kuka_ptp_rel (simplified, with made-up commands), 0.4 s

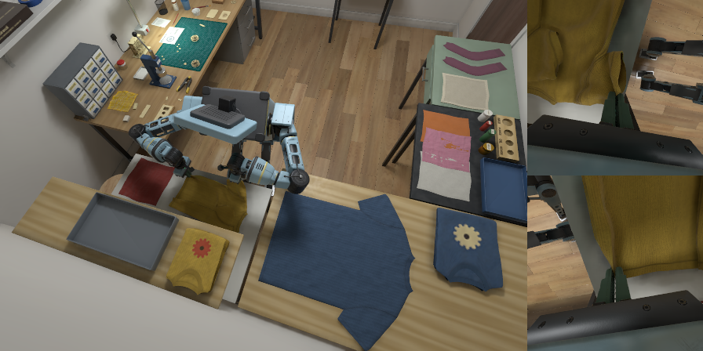R joints 104 69 -64 140 91 -97 -13, 357 -269 40, 0 6 -100, 99 -12 -1, 4. L joints 123 25 -74 124 97 -98 3, 372 47 100, -2 -9 -100, -99 12 1, 3. Torso joints 281. Base. Camera 948 386 1382, -43 -15 -89, -18 98 -7

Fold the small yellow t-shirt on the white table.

R: PTP_REL {A1 0.07, A2 -0.02, A3 0.04, A4 -0.01, A5 0.09, A6 -0.06, A7 0.02}
R: GRIP(6.7)
L: PTP_REL {A1 0.88, A2 0.43, A3 1.20, A4 1.95, A5 1.90, A6 -0.52, A7 1.86}
L: GRIP(0.0)
